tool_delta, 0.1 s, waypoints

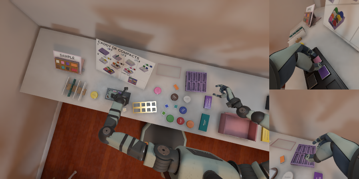R 519 1003 119, -62 75 24, 37 1 93, 28, tips 13 11 104, 13 68 105, 5 36 63, -8 34 55. L -164 1214 132, 6 96 26, 97 0 -24, 16, tips 13 -19 104, 13 -59 105, 6 -36 56, -9 -35 49. Base. Camera 1239, -1 99 12, 100 1 0

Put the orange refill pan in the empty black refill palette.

R500500500500500498501t500500500i500500500m500500500r500500500 L500500500500500499501t500500500i500500500m500499506r500501505 B500500500
